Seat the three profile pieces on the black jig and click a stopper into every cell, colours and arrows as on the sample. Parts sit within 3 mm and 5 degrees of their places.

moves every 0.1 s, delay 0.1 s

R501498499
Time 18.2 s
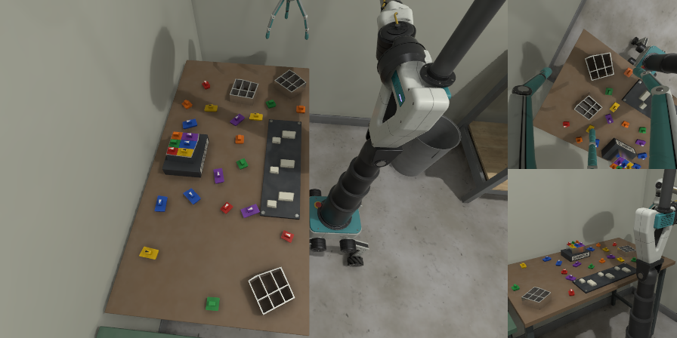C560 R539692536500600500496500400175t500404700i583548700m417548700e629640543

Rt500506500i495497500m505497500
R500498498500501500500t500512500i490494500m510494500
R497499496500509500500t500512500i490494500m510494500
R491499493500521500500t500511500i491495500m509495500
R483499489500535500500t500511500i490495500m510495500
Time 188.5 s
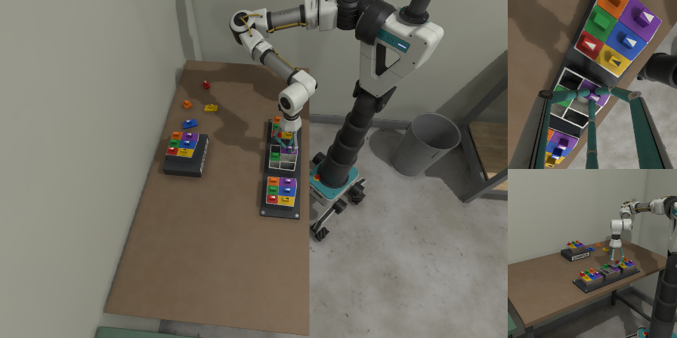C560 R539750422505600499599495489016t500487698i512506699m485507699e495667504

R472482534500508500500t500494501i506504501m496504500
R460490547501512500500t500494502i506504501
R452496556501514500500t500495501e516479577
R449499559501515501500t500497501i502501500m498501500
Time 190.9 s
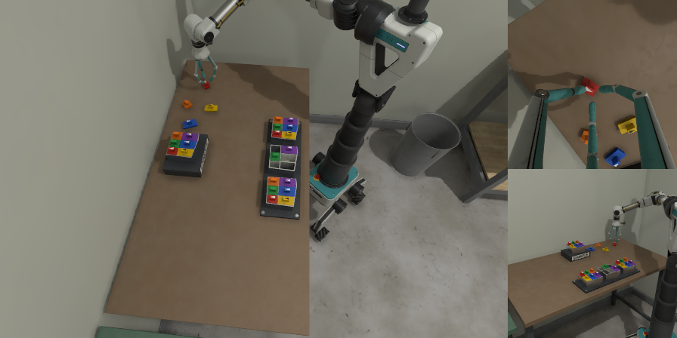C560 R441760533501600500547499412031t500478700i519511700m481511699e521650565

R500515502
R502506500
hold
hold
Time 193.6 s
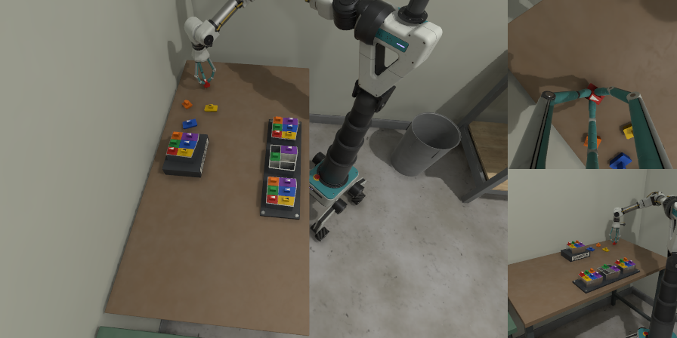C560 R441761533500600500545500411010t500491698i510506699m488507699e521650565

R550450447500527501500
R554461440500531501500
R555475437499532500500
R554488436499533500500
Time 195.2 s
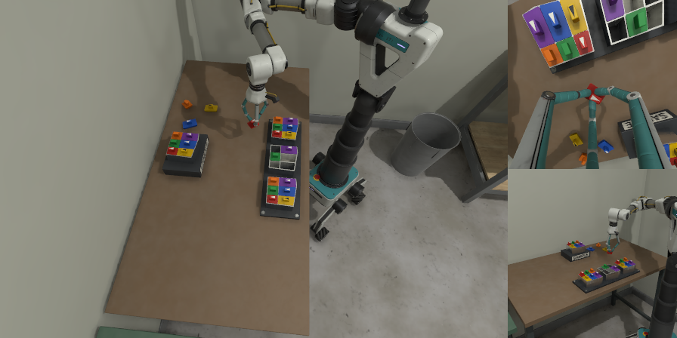C560 R507742442496600501413497451009t500491698i510505699m489507699e500663529

R539498426498533501500
R538499426498533501500
R535500429498531501500t500512496i478490491m521490491
R529506442498526501500e503515438
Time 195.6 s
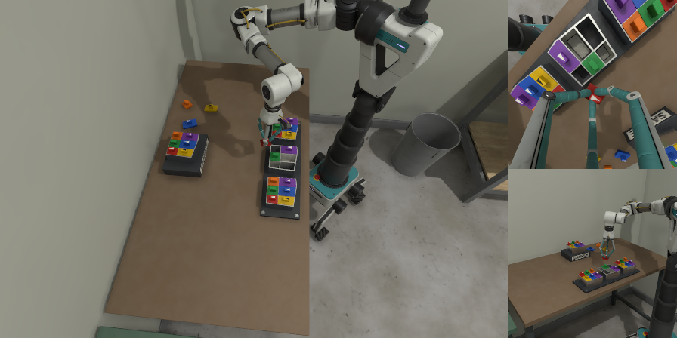C560 R519742420496600501402496483009t500491698i510505699m489507699e496670506

R521513458498519501500e506514457
R512517477
R506518490
R502513498499501500500
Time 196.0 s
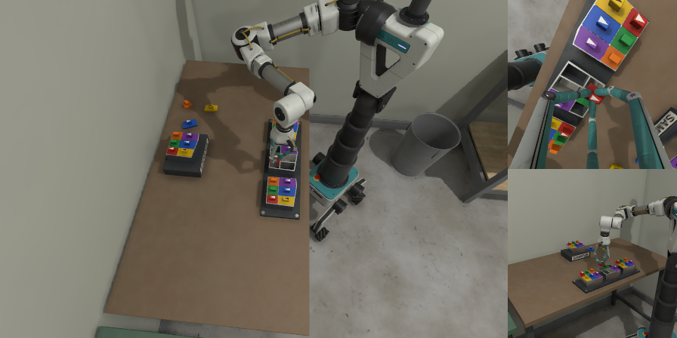C560 R527746403495600501401495509009t500491698i510506699m489507699e497675487

hold
Rt500511496i478491490m522491490
hold
hold
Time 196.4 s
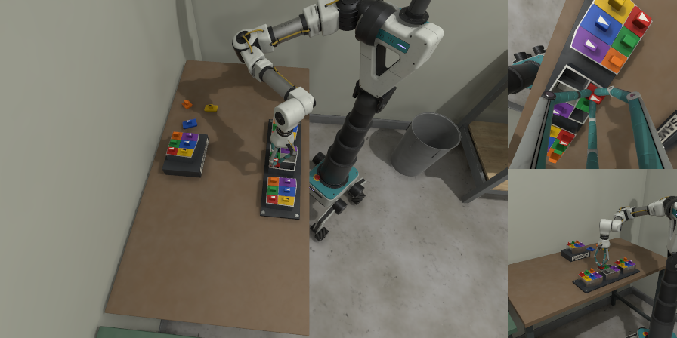C560 R527749402495600500401495510009t500491698i510506699m489507699e498677487

R501501500500502501500
R501504500501504502500
R501507500501504502500
R501508500
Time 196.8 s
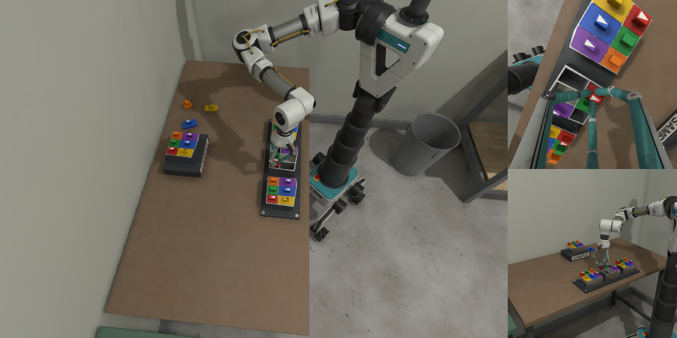C560 R527750402494600501401494513009t500491698i510506699m489507698e498678487

R502509500
R502509501
R501508500i477493491m522491491
R501506500
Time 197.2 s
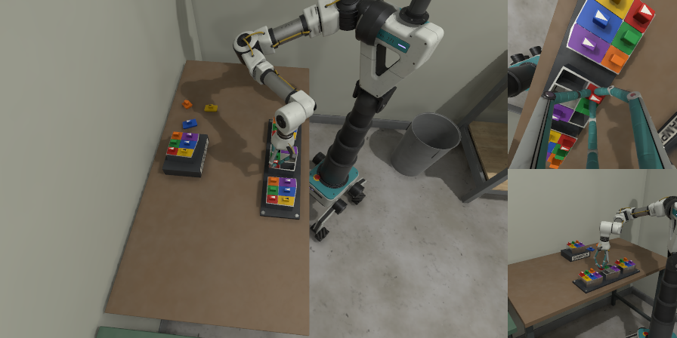C560 R527753402493600501401493514009t500491698i510505699m489507698e499679487

hold
hold
R501502501t500508498i482495494m516493494
R501498501t500503499i494498498m506498498
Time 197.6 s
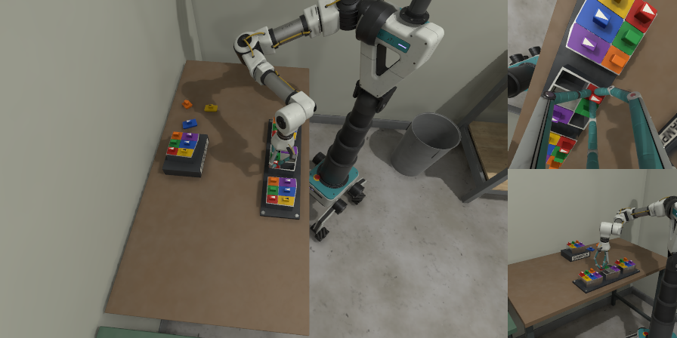C560 R527754402493600501401493514009t500492698i510506699m489508698e499680487

R500492501t500499500i501500500m499500500
R499485502t500499500i501500500m499500500
R492477506500499500500t500498500i500501500m499501500
R482475513500498500500i501502500m498502500
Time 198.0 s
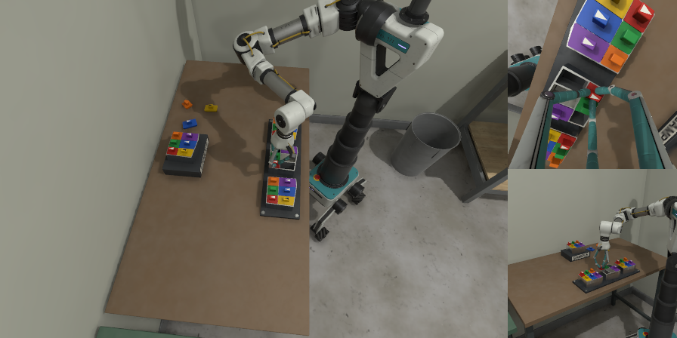C560 R526750403493600501401493513015t500487699i513506699m487508699e498678488

R464481525501495500500t500495499i504504499m495503500e492480536
R450490534501493499500t500491501i506504500m494503501e493480549
R440496540501492499500t500492501i505503500e496481556
R437498543500492499500t500496501e500483556
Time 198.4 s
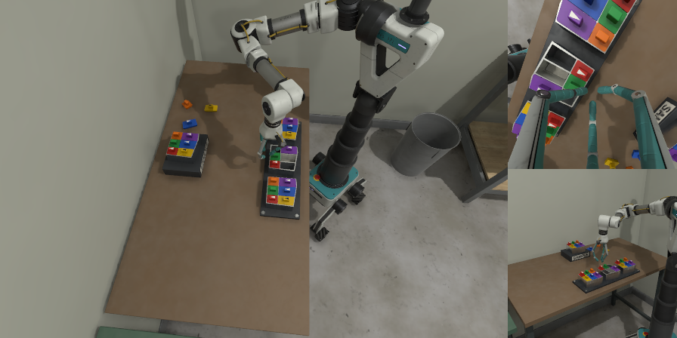C560 R513746411494600501400494508027t500481699i517510699m482511699e496673497

R436498543500492499500t500498500m499500500e503484554
R436499543500491499500e505485549
R436499543500491499500t500499500e506486542
R436499543500491499500e506486535
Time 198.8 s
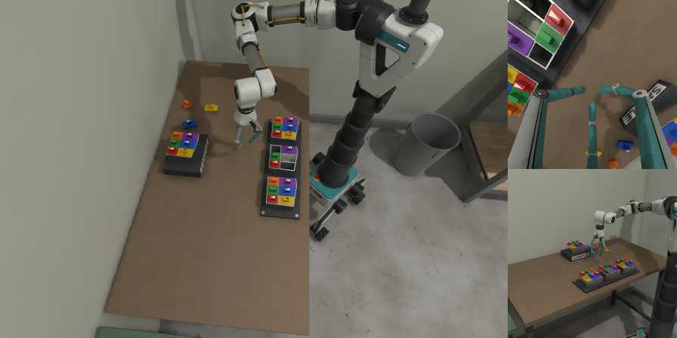C560 R487746428496600500400496496031t500478699i519511699m481511699e497666519

R436498543500492499500
R436498543500492499500
R436498543501491500500
R436499543501491500500
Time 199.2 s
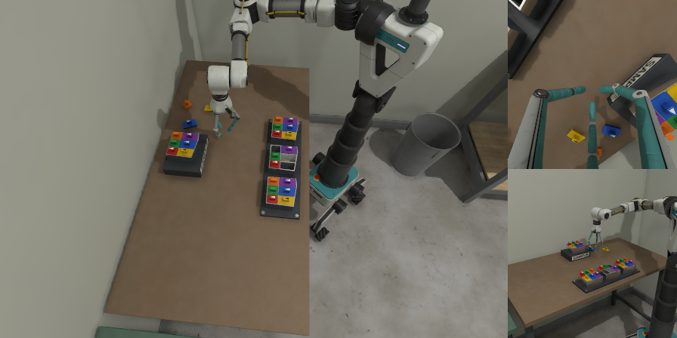C560 R467746441498600500401498487031t500478699i519511699m481511699e499663527

R436502543500491500500
R436506543500492499500
R437517543500492499500e498503493
R440528541500492500500e496506486
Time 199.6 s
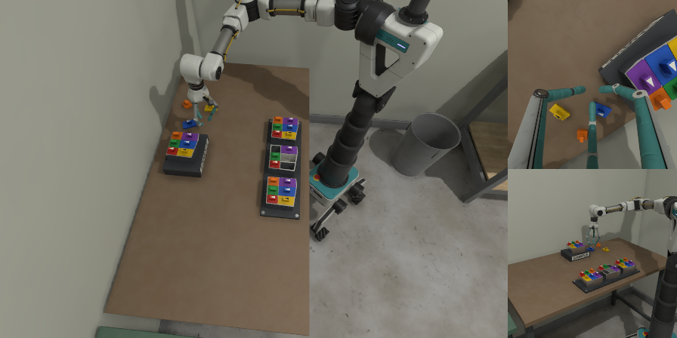C560 R444747456499600500403499477031t500478699i519511699m481511699e500662530

R451537534500493500500
R464539525500495501500
R481535514500497501500
R493526506
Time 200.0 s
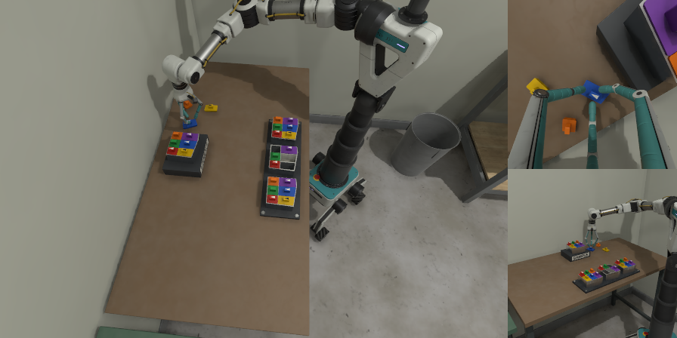C560 R428760468501600500405501469031t500478699i519511699m481511699e499665525

R500515501
R502506500
R502501500
hold
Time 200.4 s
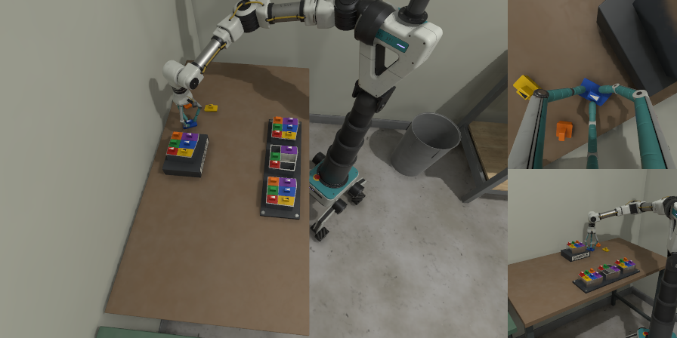C560 R426766469500600500405500469031t500478699i519511699m481511699e499668522

hold
R502499499501499500500t500502500i498499500m502498500
Rt500504500i497498500m504497500
Rt500504500i497498500
Rt500504500i497498500m504498500
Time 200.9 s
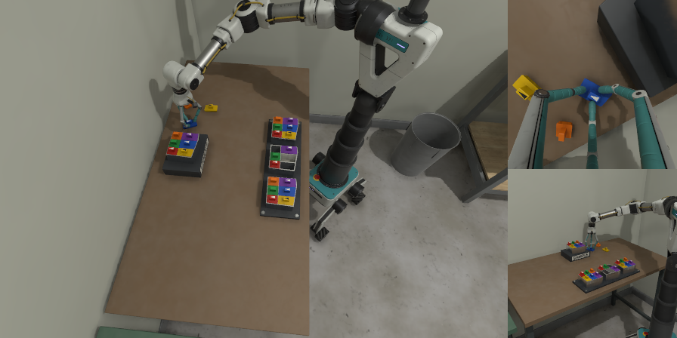C560 R426766468500600500405500468025t500481699i517509699m484509699e498668522

Rt500504500i497498500m504498500
Rt500504500i497498500m504498500
Rt500504500i497498500m504498500
Rt500504500i496498500m504498500
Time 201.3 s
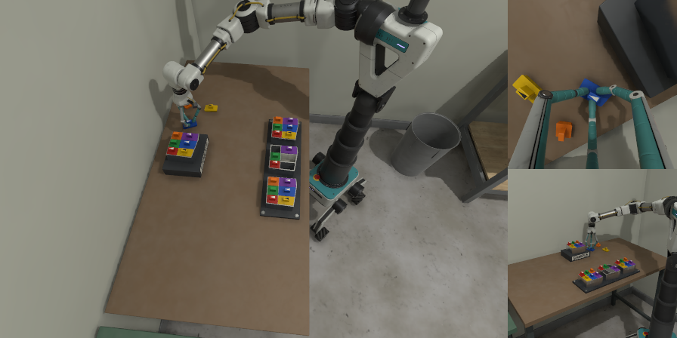C560 R426766468500600501405500468015t500486700i513507699m488507700e498668522

Rt500501500i499500500m502499499
R502497500t500506498i491496497m509495496
R503490499t500512495i484491493m517490492
R506480498500497500500t500516494i479488491m521488491
R518466491500489500500i480489491
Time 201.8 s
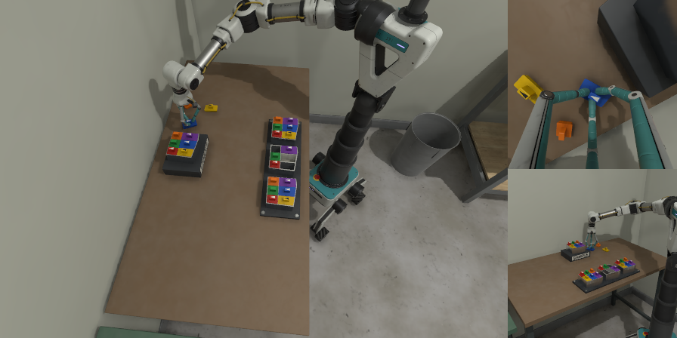C560 R426765468500600501405500468012t500488698i512506699m490506699e499668522

R533455484500478500500t500513495
R551449474499465499500
R564450468499456499500e505482522
R572460464499451499500e503484515
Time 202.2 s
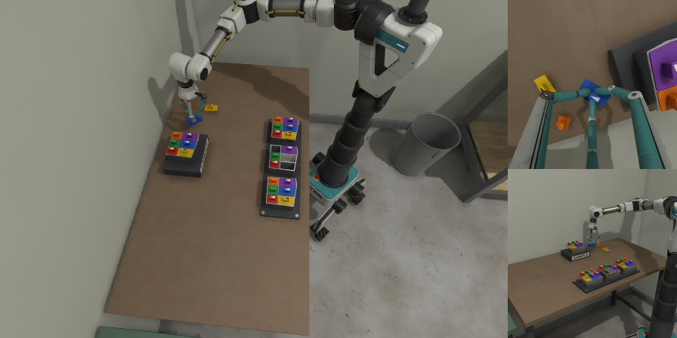C560 R441748460500600500423499436011t500489698i511506699m490506699e500661531

R575473462500449498500
R576486462500449498500
R575494462500449498500
R575498462499449498500
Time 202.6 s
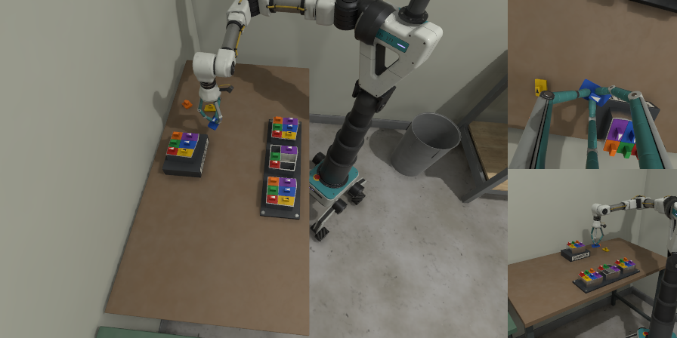C560 R463742449500600500466500406010t500489698i511506699m490506699e501659533

R575499462499449498500
R575499462498449498500e494505481
R574499462498449498500i479490492m520490492e492504474
R574499462498449498500
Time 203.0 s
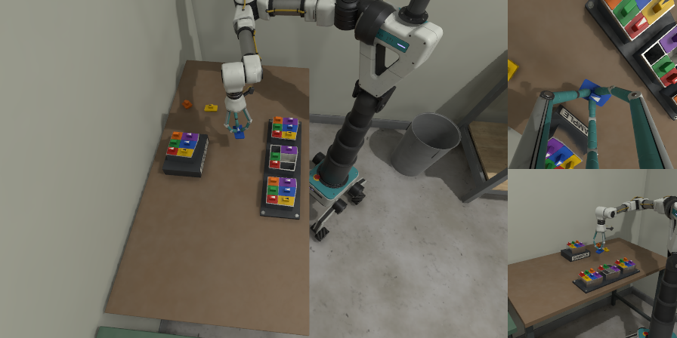C560 R489742436502600499527499404010t500490698i511506699m490505699e499661528

R574499463498449498500
R574499463498449499500
R574499463498449499500
R572499463498451499500
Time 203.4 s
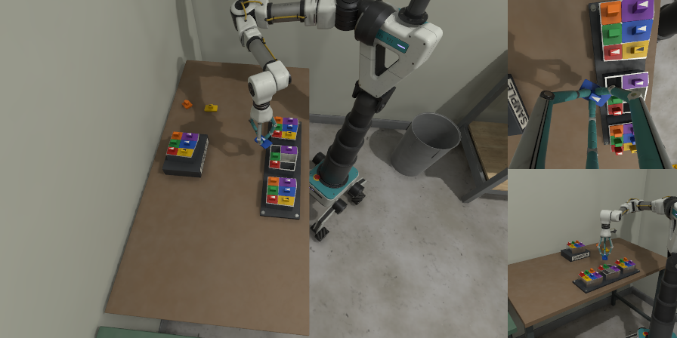C560 R518742421504600499583496444010t500490698i511506699m490506699e495665511

R567501466498455498500t500511496i479491491m521491491
R551507474498466498500
R534514484498477499500e502509478
R517519493
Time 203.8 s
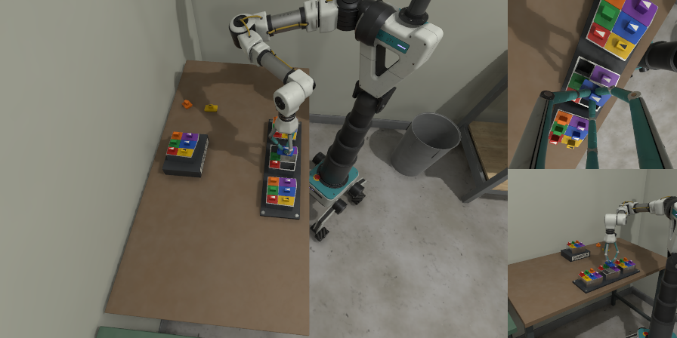C560 R537744411506600499599494486010t500490698i511506699m490506699e495669495

R507518498
R502513500
R501507500
R501502500500500500500
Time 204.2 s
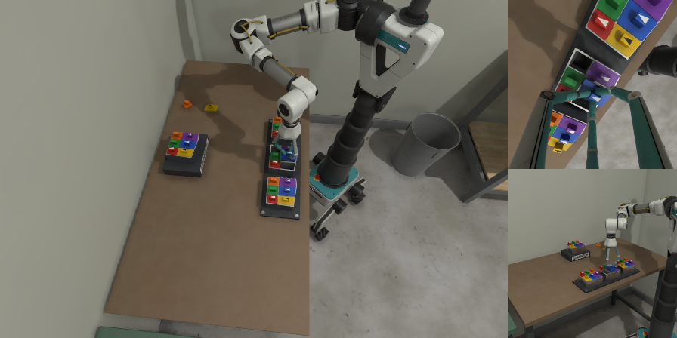C560 R538749411506600499599494490010t500490698i511506699m490506699e496671494

hold
hold
R501501500
R501503499t500510497i478491490m522492491
R502506500
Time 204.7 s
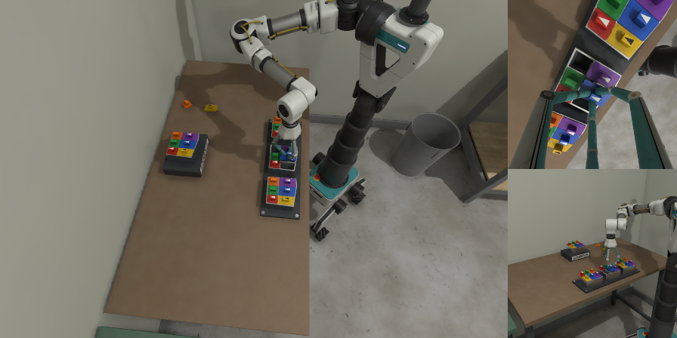C560 R538750411506600499599494490010t500490698i511506699m490506699e496672494

R502507500
R502508500
R501508500
R501507500
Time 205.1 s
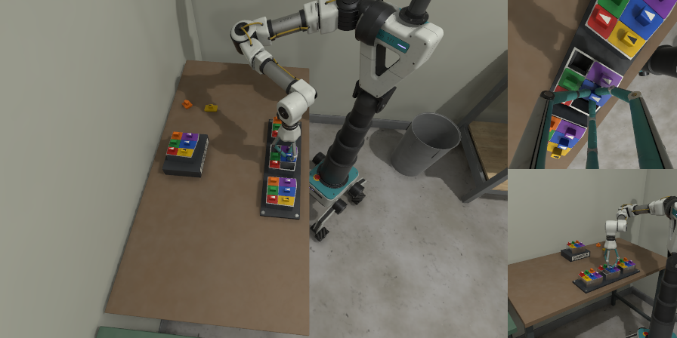C560 R538753411506600499599494490010t500490698i511506699m490506699e496673494

R501506500
R502504500
Ri478492491
R502503500501500500500
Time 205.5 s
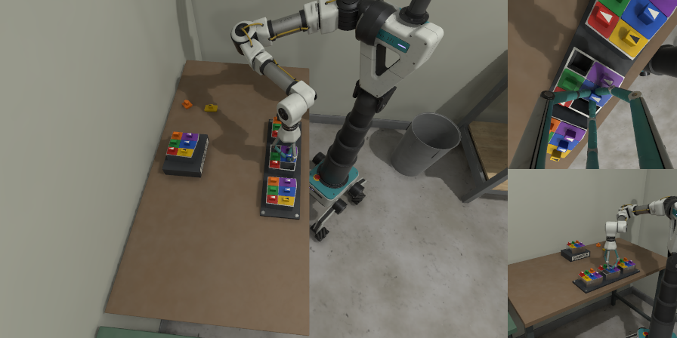C560 R538754411506600499599494490010t500490698i511506698m490506699e497674494

hold
hold
R502501500t500507498i483494494m517494494
R501498500t500502499i494498498m506498498
R501491500t500499500i501500500m499500500
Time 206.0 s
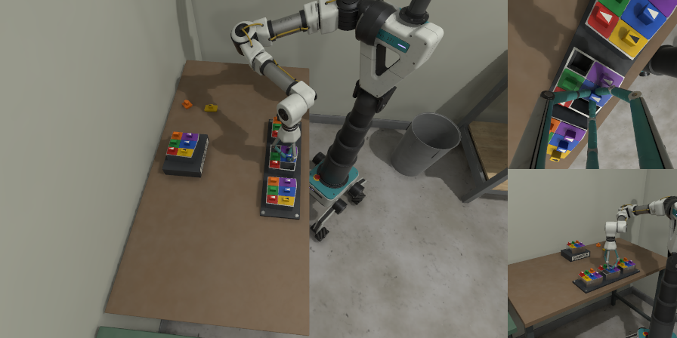C560 R538754411506600499599494490010t500490698i511506698m490506699e497674494

R500484501t500499500i501501500m499501500
R493477507500502500500t500498500i501501500m499501500
R483476515500504501500t500497500i501501500m499501500
R466482527500507501500t500494500i505503500m495503500
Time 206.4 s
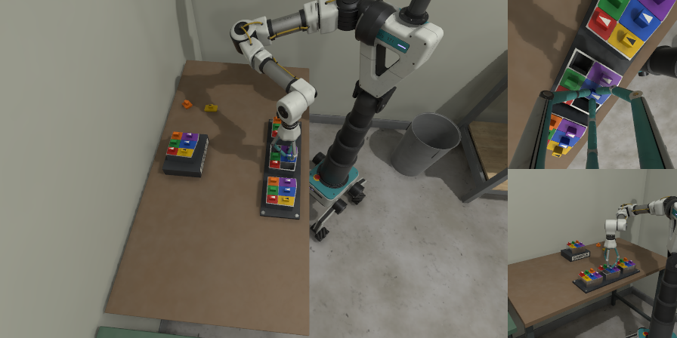C560 R538750411506600500599494490014t500488698i513507699m488507699e496672495

R452491537501509501500t500493501m494503500
R442496544501511501500t500493501i504502500m495503500
R439499547501512501500i502501501e508483563
R438499548501512501500i501501501e510481557
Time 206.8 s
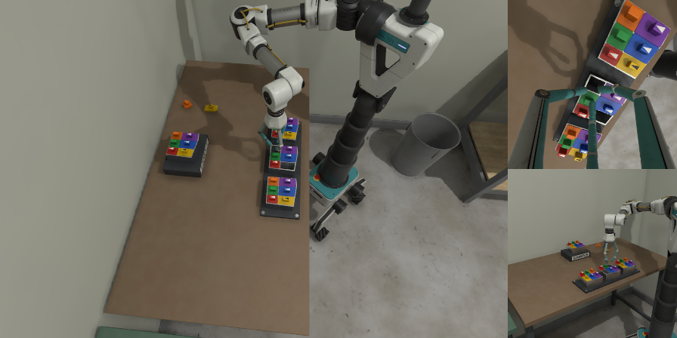C560 R522746422505600499598495480028t500480699i518510699m482510699e496667511

R438499547501512501500m499500500
R438498547501512501500
R438498547501512501500t500499501
R438498547501512502500
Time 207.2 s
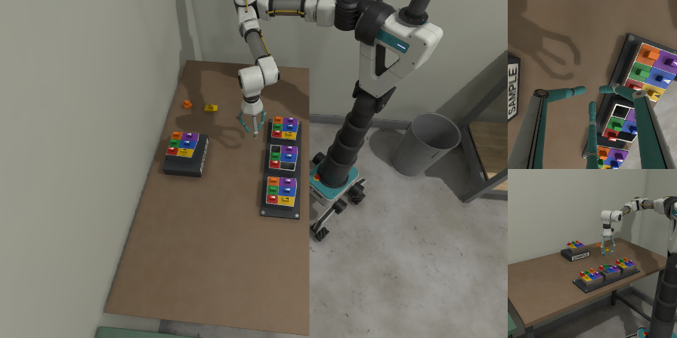C560 R500746439505600499594496466031t500478699i519511700m481511699e500661530

R438499547501512502500
R438499547501512502500
R438499548501512501500
R438498548501512502500
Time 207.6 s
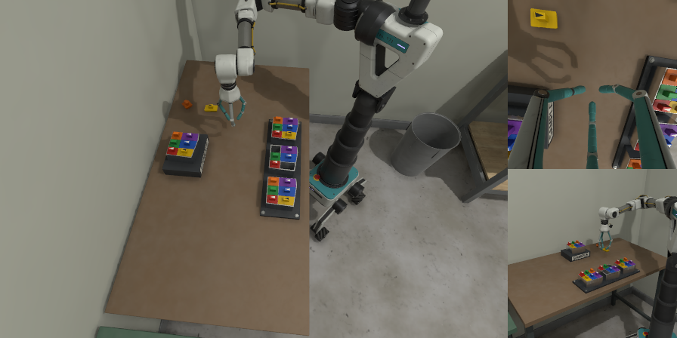C560 R478746455503600500588497452032t500477700i519511700m481511699e504658542

R438498548501511502500e505493510
R438498547500511502500
R438498547500512502500
R438502547501512502500
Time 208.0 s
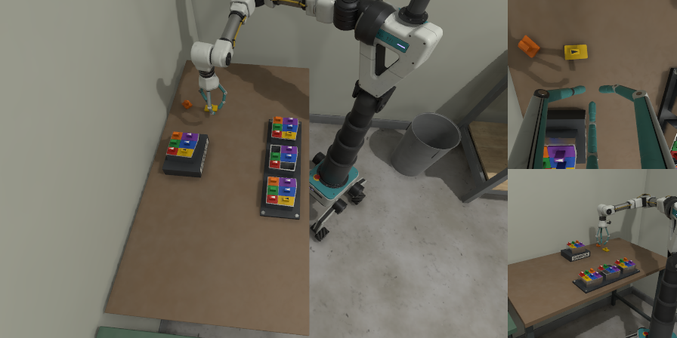C560 R455746472502600500581498441032t500477700i519511700m481511699e507655546

R439506547501512502500
R439517547501512502500
R441527545500511502500
R452537537500509502500e486516468
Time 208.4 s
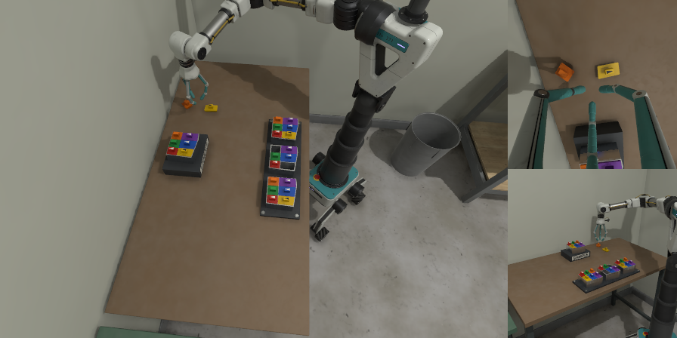C560 R430749491502600500570499428032t500477700i519511700m481511699e504658541

R466540527501507502500
R482535514
R494526506
R500515501
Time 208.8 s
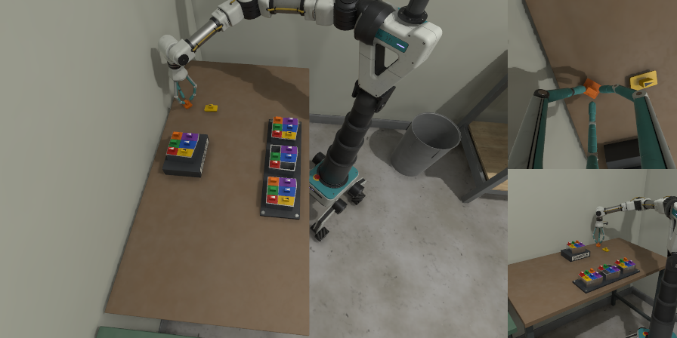C560 R418762500501600500564499423032t500477700i519511700m481511699e501662533

R502506500
hold
hold
hold
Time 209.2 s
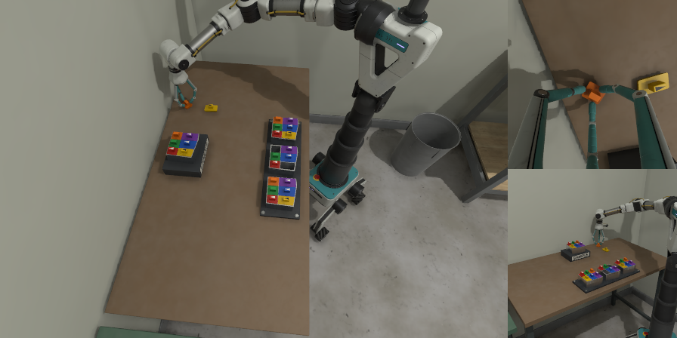C560 R418766500500600500564500423032t500477700i519511700m481511699e501664532

hold
R503499500t500506500i495497500m504498500
R503500500499500500500
Rt500506500i495497500
Rt500506500i495497500m504498501
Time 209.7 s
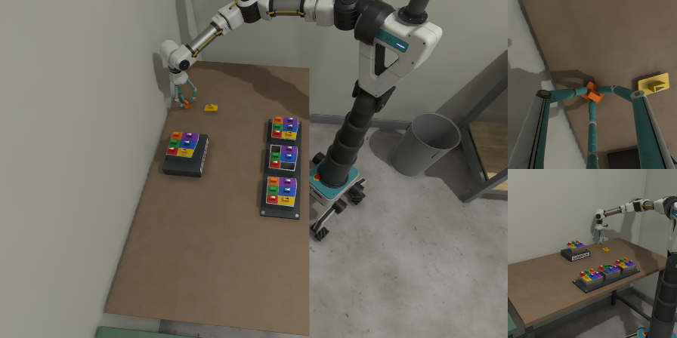C560 R418766500500600500564500423023t500482700i515509700m484509699e501664532

Rt500506500i495497500
Rt500506500i495497500m504497500
Rt500501499i499500499m506497499
Rt500504498i495497498m505497498
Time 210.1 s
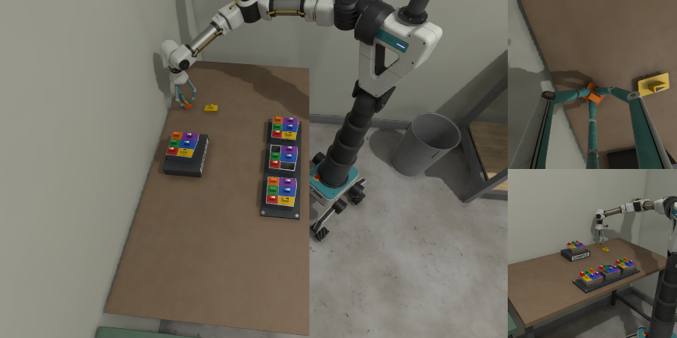C560 R418766500500600500564500423014t500488700i511507700m486508700e501664532

Rt500511496i487492495m512493495
R502497500t500514495i483490493m515491493
R503489499
R506479497500499500500t500512496m515492494
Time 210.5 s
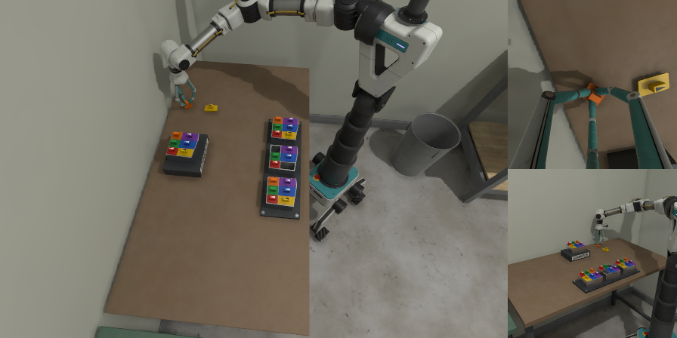C560 R418766500500600500564500423011t500490699i510506700m488507699e501664533

R517465489500497500500
R531456479500494500500
R548452466500490500500
R561456458500488499500i482490493m516491494
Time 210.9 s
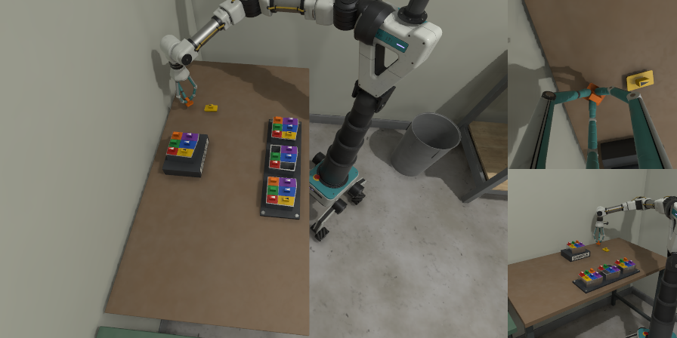C560 R422757497500600500566500425010t500490699i511506699m489507699e503660538

R568468453500486498500t500513495i480489491m518490492
R569481451500486498500t500515494i478488490m520489491e505492510
R570492450500486498500t500516494m521488491
R570497450499486498500i478487490
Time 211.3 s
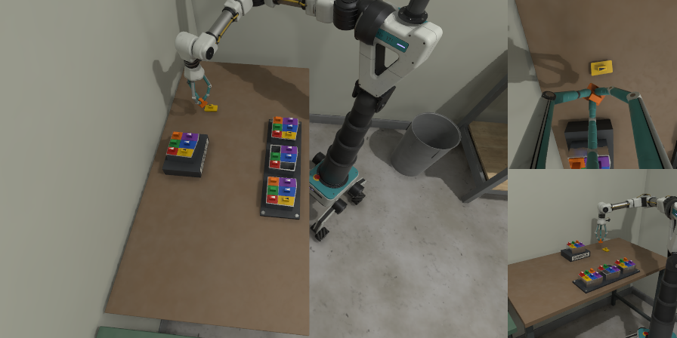C560 R447745479500600500578500438010t500491699i510506699m489507699e507655547

R570499450499486498500t500515495
R570499451499485498500t500510497i484491493m515492494
R569499450499485498500
R569499451499486498500i483491493e490506481
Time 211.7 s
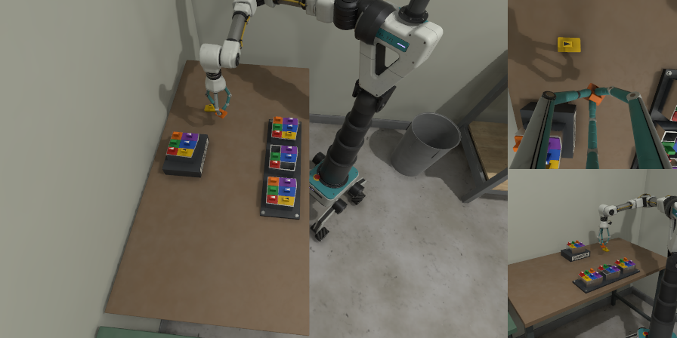C560 R471745462501600500588499452010t500491699i510506699m489507699e506657544

R569499450499486498500e487507473
R569499451499486498500e486507469
R569499451499486498500
R569499451499486498500
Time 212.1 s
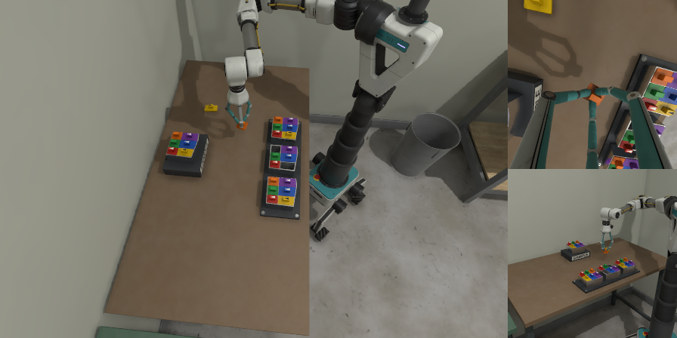C560 R491745447503600499594497466010t500490699i510506699m489507699e502659537

R569499451499486498500
R566499453499486499500
R555502462499489499500
R541506472499492499500
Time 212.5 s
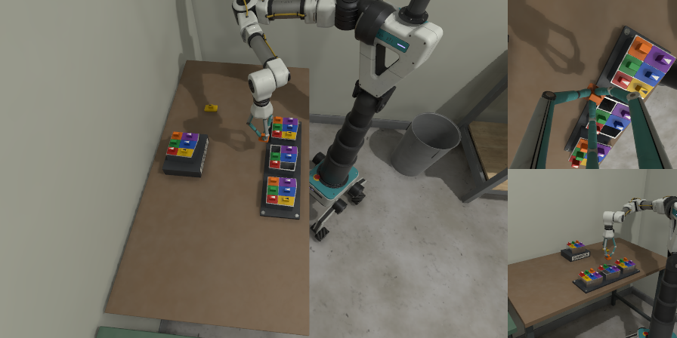C560 R515745430505600499598495483010t500491699i510506699m489507699e497664520

R523510485
R511512494500498499500
R503509499
R501505500
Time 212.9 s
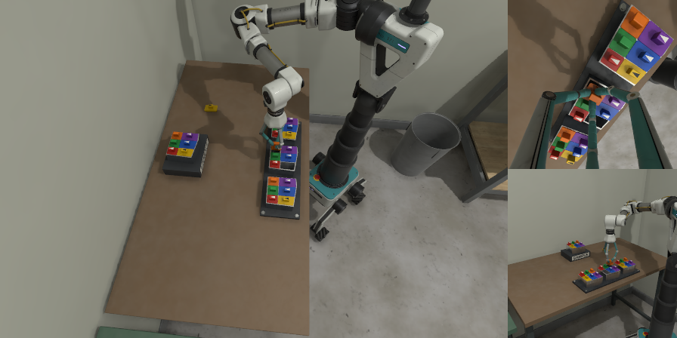C560 R526748422506600499599494490010t500491699i510506699m489507699e496668510

hold
hold
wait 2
Ri482492493m516493494
hold
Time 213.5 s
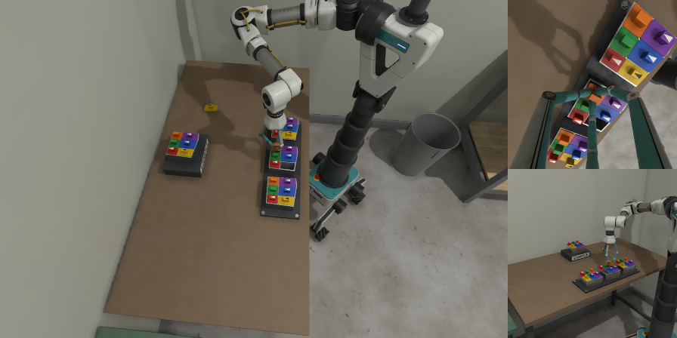C560 R525750422506600499599494490010t500491699i510506699m489507699e496669510

R501500500
hold
hold
R502499500
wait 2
R501500500
R501502500501499500500
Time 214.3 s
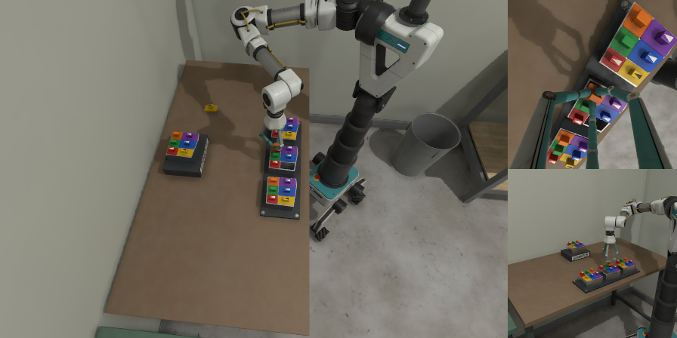C560 R525750422506600499599494490010t500491699i510506699m489507699e496669510

R501505501e500499501
R501508500e500500501
R501508500
R502508500
